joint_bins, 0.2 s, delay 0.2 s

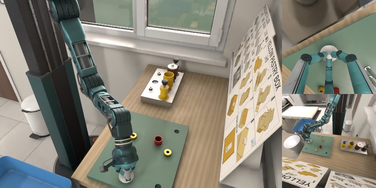R joints 33 33 70 -13 -65 -160, 526 -313 48, 0 0 -100, -63 78 0, 10, tips 0 -13 152, 12 7 152, -11 6 152. Torso joints 740. Base. Camera 793 -720 810, -35 71 -61, 90 44 -1

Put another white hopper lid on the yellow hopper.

128 128 128 128 128 128 0 128 128 128 128 128 128 128 128 128 141 128 128 128
